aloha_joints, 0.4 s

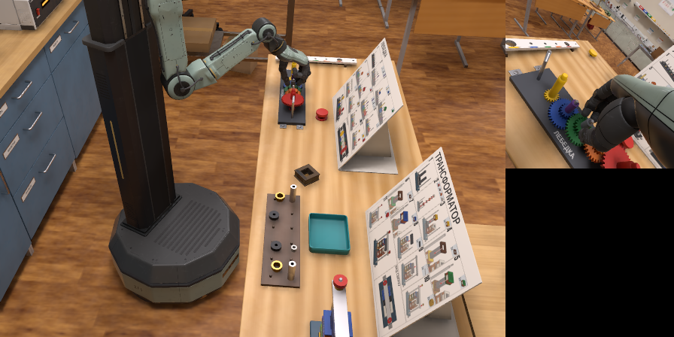R joints -52 -4 123 -5 -81 5, 362 358 71, 3 0 -100, 71 71 2, 22, tips 19 35 148, 31 76 150, 8 77 150, -13 48 75. Torso joints 681. Base. Camera 983 -1142 1053, -35 66 -66, 88 48 2
[-0.904, -0.067, 2.142, -0.090, -1.414, 0.096, 0.19, 0.019, 0.035, 0.148, 0.031, 0.076, 0.150, 0.008, 0.077, 0.150, -0.013, 0.048, 0.075, 0.681, 0.000, 0.000, 0.000]

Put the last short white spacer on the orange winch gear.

[-0.839, -0.020, 2.290, -0.069, -1.603, 0.054, 0.20, 0.019, 0.035, 0.148, 0.031, 0.077, 0.150, 0.008, 0.077, 0.150, -0.014, 0.048, 0.078, 0.681, 0.000, 0.000, -0.001]
